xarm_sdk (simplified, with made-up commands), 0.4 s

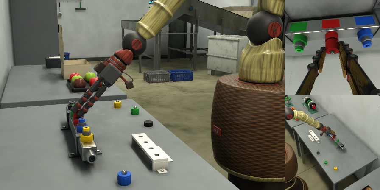R 707 10 935, 68 1 -74, 0 100 1, 32. Camera 788 1126 1242, -25 -94 -23, -97 26 0
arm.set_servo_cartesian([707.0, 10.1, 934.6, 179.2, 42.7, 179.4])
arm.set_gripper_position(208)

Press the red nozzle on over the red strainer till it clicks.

arm.set_servo_cartesian([704.8, 8.7, 915.3, 179.2, 41.7, 179.7])
arm.set_gripper_position(139)
